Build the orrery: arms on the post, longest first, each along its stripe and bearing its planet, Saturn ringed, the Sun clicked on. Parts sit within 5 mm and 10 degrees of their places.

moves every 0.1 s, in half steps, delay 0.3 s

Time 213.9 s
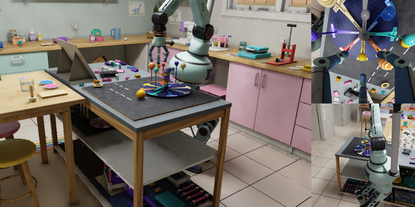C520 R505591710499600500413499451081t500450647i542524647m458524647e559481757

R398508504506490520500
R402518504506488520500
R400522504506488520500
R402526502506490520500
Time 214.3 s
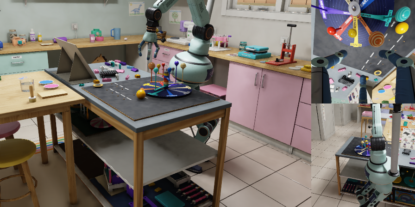C520 R487587711487599502417491445087t500448647i544526647m455526647e554482758

R404532502508490520500
R406536502508488518500
R406538504506488518500
R406540504506490518500
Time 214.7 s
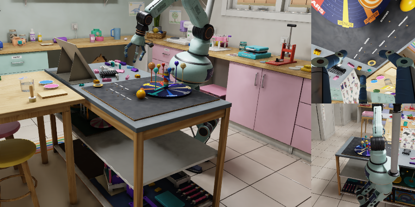C520 R465591712473596505424482438087t500448647i544526647m455526647e544490755

R406544502508490518500
R410548502508492518500
R410552504506492518500
R414554502506490518500
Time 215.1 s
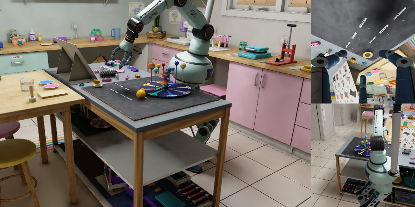C520 R444599713461592508431477431087t500448647i544526647m455526647e533501752

R418558502508492516500
R426560502506494512500
R440558503504494510500
R458550503
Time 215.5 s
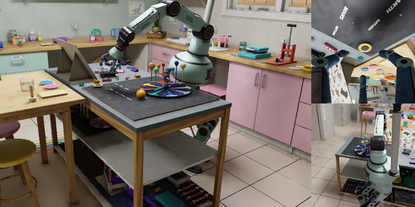C520 R425610713450586510439473426087t500448647i544526647m455526647e523516750

R474542501
R484528500
R492516500
hold
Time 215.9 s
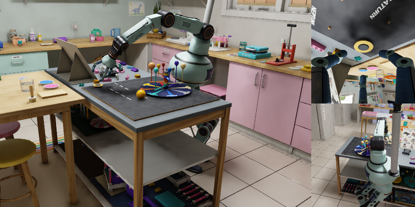C520 R413621714445583511442472423087t500448647i544526647m455526647e515533750

hold
hold
R500502500
hold
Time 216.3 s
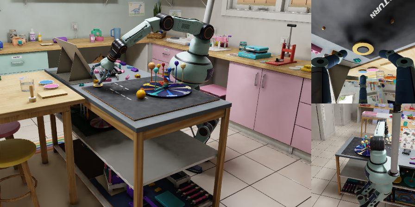C520 R411624714445583511443472423087t500448647i544526647m455526647e513538750

hold
hold
R496508502
R490518502
R484526504
